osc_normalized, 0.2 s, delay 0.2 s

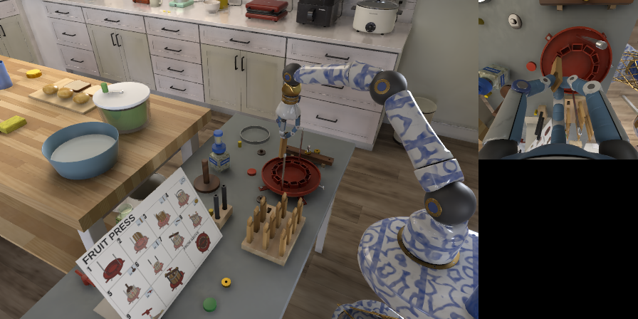R 600 -263 981, 4 -1 -100, -86 50 -4, 4, tips 0 -13 147, 7 5 144, -7 5 144. Base. Camera 234 786 1703, 38 -70 -61, -88 -47 -1

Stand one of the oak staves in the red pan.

[-0.001, -0.003, -0.012, 0.000, 0.000, 0.000, 1.00, 0.000, 0.000, 0.000, 0.000, 0.000, 0.000, 0.000, 0.000, 0.000, 0.000, 0.000, 0.000]
